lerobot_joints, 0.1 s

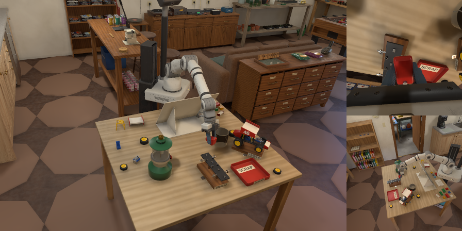R joints 55 55 58 7 52 147, 517 -615 178, 24 -16 -96, 44 90 -4, 35. Torso joints 533. Base. Camera 664 -1895 1148, -25 81 -54, 95 32 5
{"j1.pos": 55.0, "j2.pos": 55.2, "j3.pos": 57.5, "j4.pos": 7.3, "j5.pos": 51.9, "j6.pos": 147.3, "grip.pos": 32, "t1.pos": 533.4, "forward.pos": 0.0, "left.pos": 0.0, "turn_left.pos": 0.0}

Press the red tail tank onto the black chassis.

{"j1.pos": 56.2, "j2.pos": 56.3, "j3.pos": 57.1, "j4.pos": 6.7, "j5.pos": 48.5, "j6.pos": 156.4, "grip.pos": 0, "t1.pos": 533.4, "forward.pos": -0.1, "left.pos": 0.0, "turn_left.pos": 0.0}
